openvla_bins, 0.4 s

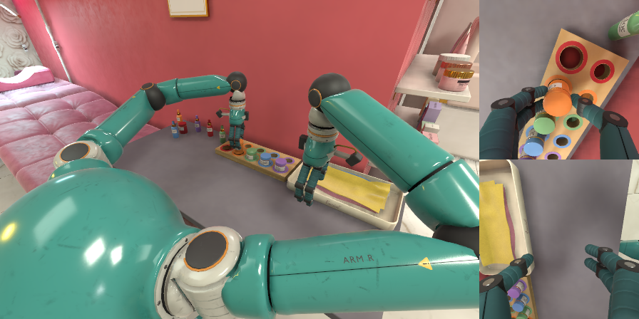R 181 66 544, 8 79 61, -61 52 -60, 79, tips 0 -49 146, 12 47 146, -12 47 147. L -4 -68 886, 2 83 56, 31 -54 79, 32, tips 0 24 145, 12 -25 146, -12 -25 147. Base. Camera 503, -2 -83 -55

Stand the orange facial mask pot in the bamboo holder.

128 128 128 128 128 128 159 128 128 128 128 128 128 128 128 128 128 133 131 128 128 128 35 128 128 128 128 128 128 128 128 128 128 128 128
